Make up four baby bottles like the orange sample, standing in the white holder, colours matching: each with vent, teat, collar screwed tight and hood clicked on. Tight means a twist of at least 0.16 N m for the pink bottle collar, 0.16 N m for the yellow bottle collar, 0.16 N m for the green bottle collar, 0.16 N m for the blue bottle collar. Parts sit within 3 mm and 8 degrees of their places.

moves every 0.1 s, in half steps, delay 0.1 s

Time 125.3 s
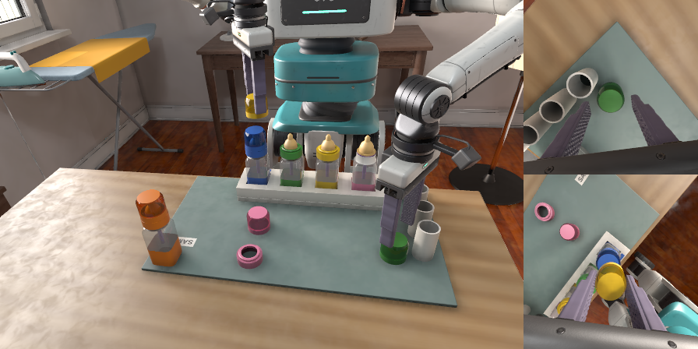C534 R495577434499600500467499594046e424502463 L557618372500600500429500430068e619526407

R608514469499482498500e591494424 L500500500
R607516467499482498500e593500432
R605520468499482498500e595506440
R592524474499486496500e584514453
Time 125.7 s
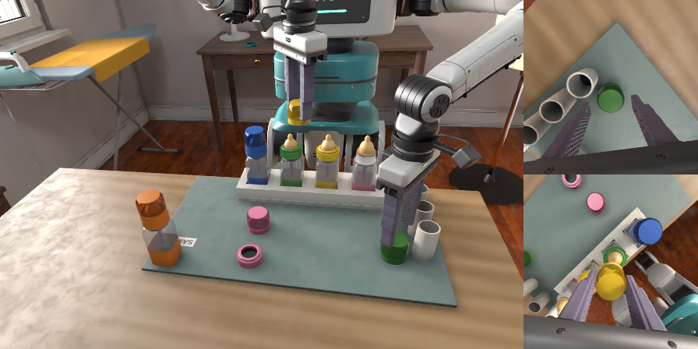C534 R519580428499600501454499589046e445499446 L557618372500600500429500430068e619525407

R569530480497490497500
R540524487498494499500
R516512491
hold
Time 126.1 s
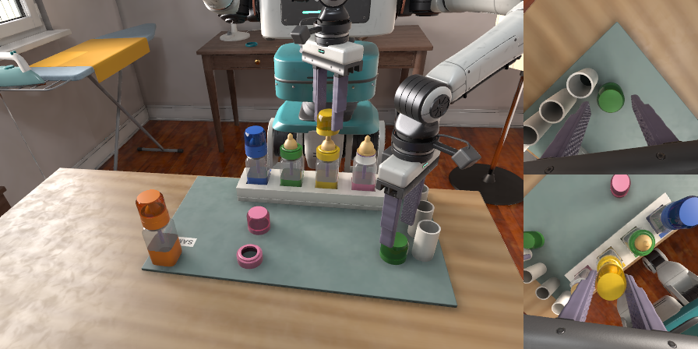C534 R532585424499600500448499586046e459502438 L557618372500600500429500430068e619525407

R500500500499500498500
R498500501
hold
R500510500 L500512500
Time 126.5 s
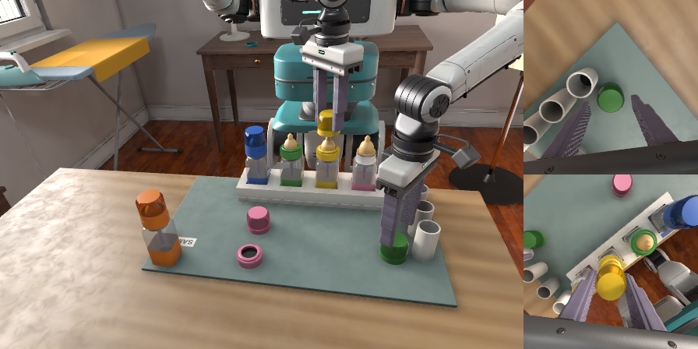C534 R532585424500600500448500586046e459502438 L557618372500600500429500430068e619525407

R499528498 L500532500
R499542498 L500548500
R500546500 L499550498e486520496
R500540500 L500538500
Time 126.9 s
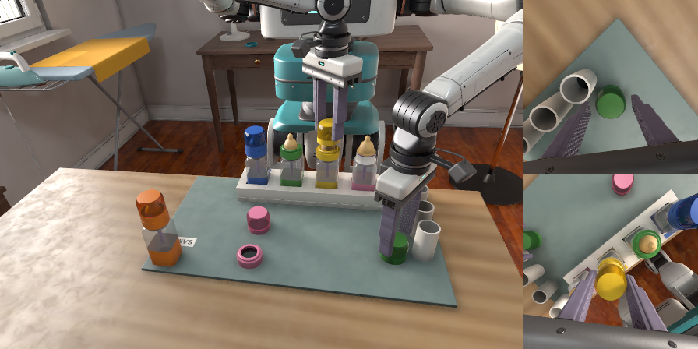C534 R532591424500600500448500586047e460505437 L557625373500600500429500430068e618529406

R500532500 L500518500
R500526500
R500536500
R500540500
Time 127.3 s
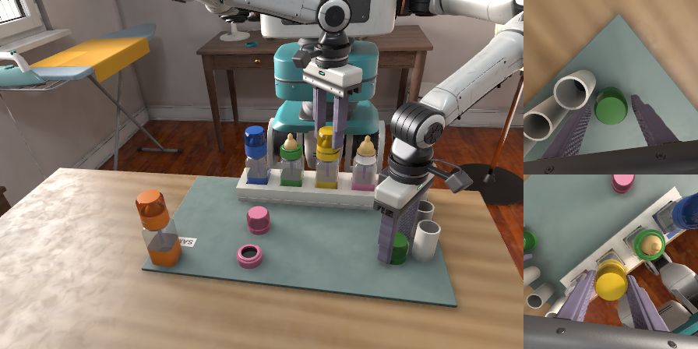C534 R532596424500600501448499586050e460508435 L557629373500600500429500430068e617530406

hold
R498524501
R498512501
R498502501
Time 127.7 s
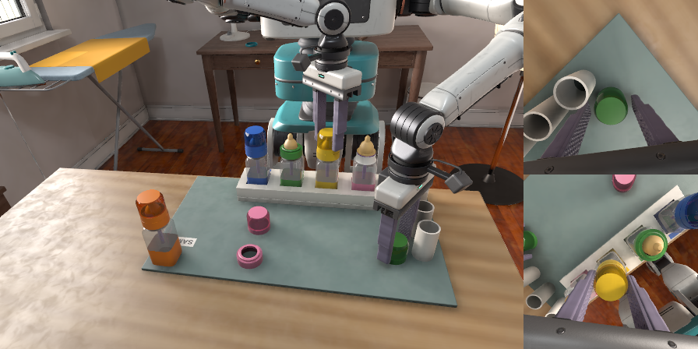C534 R532596424500600500448500586050e460508435 L557629373500600500429500430068e617531406

R498492501
R500488500
R500490500
hold
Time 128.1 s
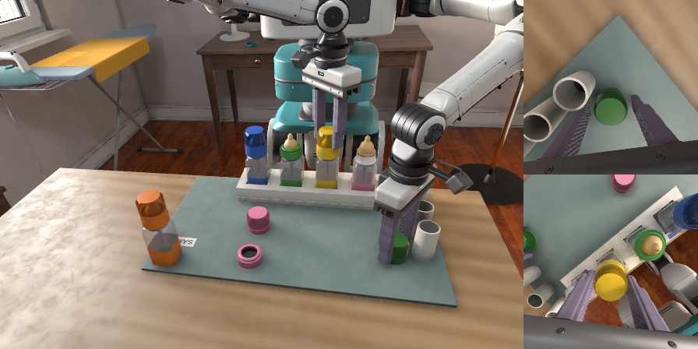C534 R532595424500600500448500586050e460508436 L557629372500600500429500430068e617531406

hold
R500504500
R500510500500500500513
hold
hold
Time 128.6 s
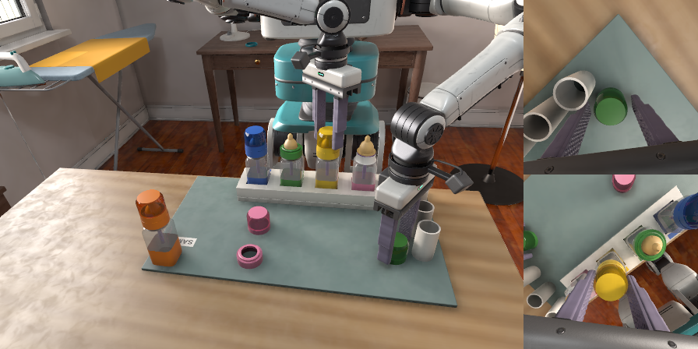C534 R532596424500600500448500586050e460508436 L557629372500600500429500430068e617530406

hold
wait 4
L500500500500500500460
L500502500500500500460
R500498500 L500502500500500500460
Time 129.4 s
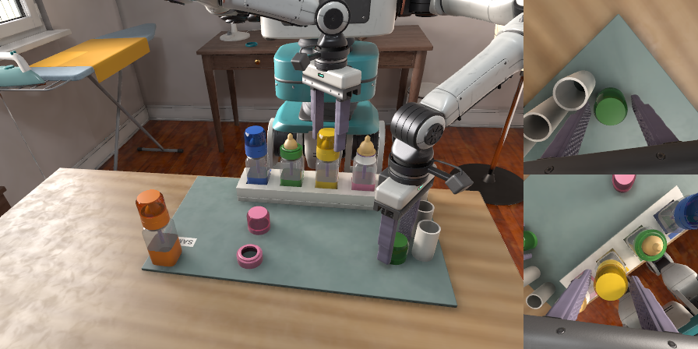C534 R532596424500600500448500586063e460508436 L557629372500600500429500430068e617530406

R500486500
R500470500e498480507 L500500500500500500460
R500454500e499472511 L500500500500500500490
R496446495500498500500 L500500500500500500490
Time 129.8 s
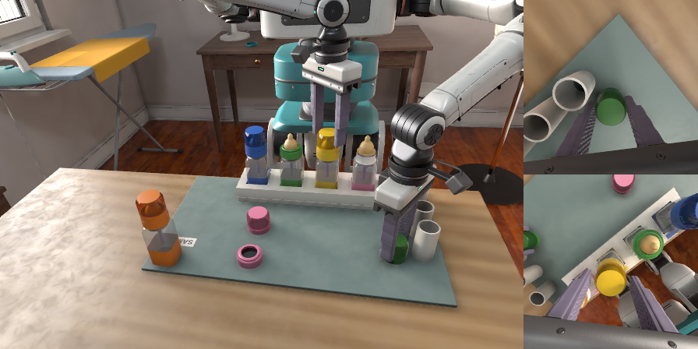C534 R532592424500600500448500586063e460506436 L557629372500600500429500430047e617531406

R477460477501492502500 L500500500500500500490
R459482458500484500500 L500500500500500500490
R447514445502480499500 L500500500500500500490
R441540438500478500503 L500496500
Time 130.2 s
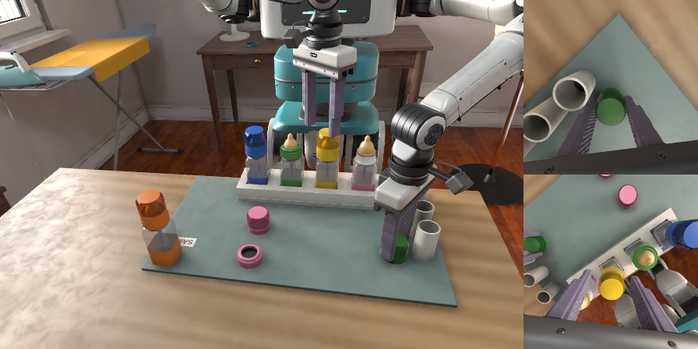C534 R526585417501600500441500581063e455504439 L557629372500600500429500430046e617531406

R441554438501478502500 L500476500
R441556440498478501504 L498452501
R441556440498478501500 L493426506
R443556439498478501500e484532501 L488408516502502499500
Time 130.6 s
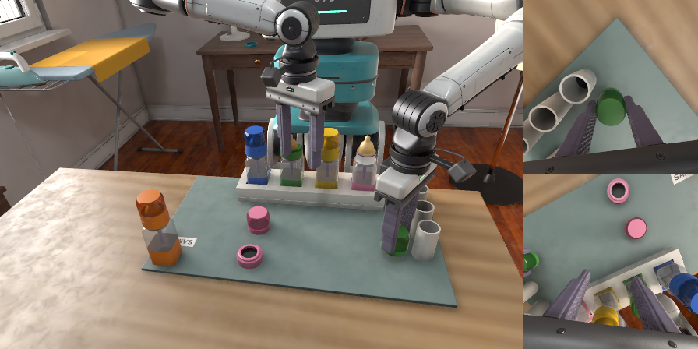C534 R513596404500600500428500570067e448513439 L557622373500600500429500430046e618528406

R443558439498480501500 L479404527
R443556439498480501500 L469412538502504499500
R443556439500478500503 L459424551
R443558439498478501500 L451434560500506500500
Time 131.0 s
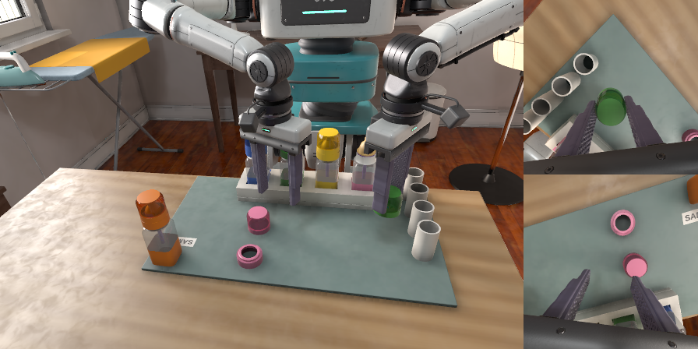C534 R500609391500600501418500558070e445521438 L551602379500600500427500431046e619518408

R444558441498478501500 L446444567500506500500e467462501
R446554443498480501500 L441454571502506499500e461462501
R456542454498484501500 L440460573502506499500
R470530467498488501500 L438462574502508499500
